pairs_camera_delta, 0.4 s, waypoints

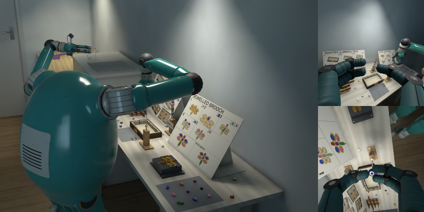R -58 1 1797, 1 92 40, -98 8 -18, 6, tips 0 -13 129, 12 11 131, -12 10 130. L -394 -315 2049, 98 14 -11, -14 23 -96, 21, tips 0 20 129, 12 -18 130, -12 -18 130. Base. Camera 846, 2 -94 -34

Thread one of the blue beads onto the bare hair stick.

R: position x=-11 y=+0 z=+21 rotation rx=-3.0 ry=-0.5 rz=+0.5 grip=-2 thumb thumb_x=+0 thumb_y=+1 thumb_z=-1 index index_x=+0 index_y=-2 index_z=-1 middle middle_x=+0 middle_y=-1 middle_z=+0 | L: position x=+0 y=+0 z=+0 grip=-1 thumb thumb_x=+0 thumb_y=+0 thumb_z=+0 index index_x=+0 index_y=+0 index_z=+0 middle middle_x=+0 middle_y=+0 middle_z=+0 | base forward=+0 left=+0 turn_left=+0.0
